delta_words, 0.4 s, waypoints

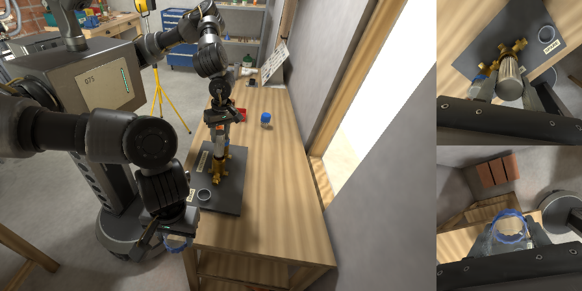R -83 476 202, 0 100 0, -99 0 16, 58. L 22 468 576, 0 100 0, -90 0 -43, 41. Base. Camera 692, 2 66 75, 100 -4 0

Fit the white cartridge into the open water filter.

R near 1 close 11 L right 2 down 4 away 4 tipaway 0 close 6 B500500500
